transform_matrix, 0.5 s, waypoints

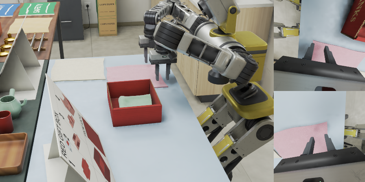R 277 -267 46, 0 1 -100, -100 0 0, 35. L 267 -63 51, 0 0 -100, 100 0 0, 34. Base. Camera 602 1300 739, -14 -87 -48, -99 16 -1
right matrix: -0.004 -1.000 0.001 0.277 -1.000 0.004 0.008 -0.267 -0.008 -0.001 -1.000 0.046; gripper: 0.035
left matrix: -0.002 1.000 0.001 0.267 1.000 0.002 0.002 -0.063 0.002 0.001 -1.000 0.051; gripper: 0.034
base: 0.000 0.000 0.000

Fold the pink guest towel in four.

right matrix: -0.004 -1.000 -0.003 0.264 -1.000 0.004 0.004 -0.291 -0.004 0.003 -1.000 0.020
left matrix: -0.002 1.000 0.002 0.266 1.000 0.002 -0.001 -0.076 -0.001 0.002 -1.000 0.021
